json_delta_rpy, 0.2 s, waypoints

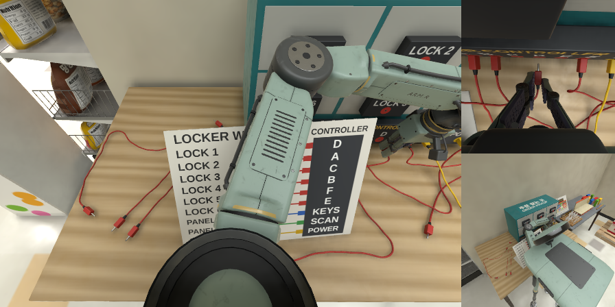R 616 -470 68, 25 1 -97, 2 -100 0, 12. Base. Head 0 53. Camera 230 0 562, 60 0 -80, 0 -100 0

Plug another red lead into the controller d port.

{"arm": {"position": {"x": 7.8, "y": -0.9, "z": 0.0}, "rotation": {"roll": -0.1, "pitch": 0.0, "yaw": -0.1}, "grip": 0.00}, "base": {"forward": 0.2, "left": 0.4, "turn_left": 0.0}}
